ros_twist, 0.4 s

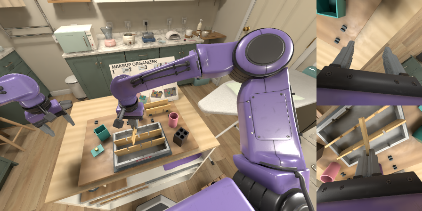R 439 -42 158, 0 -1 -100, 40 92 -1, 4. L 538 251 166, 0 0 -100, -38 92 0, 66. Base. Camera 125 -30 586, 65 -26 -71, -37 -93 0

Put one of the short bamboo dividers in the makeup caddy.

right_twist: {linear: {x: -0.046, y: 0.084, z: -0.033}, angular: {x: 0.00, y: 0.02, z: 0.44}}
right_gripper: {position: 0.000}
left_twist: {linear: {x: 0.000, y: 0.000, z: 0.000}, angular: {x: 0.00, y: 0.00, z: 0.00}}
left_gripper: {position: 0.066}
cmd_vel: {linear: {x: 0.000, y: 0.000}, angular: {z: 0.000}}
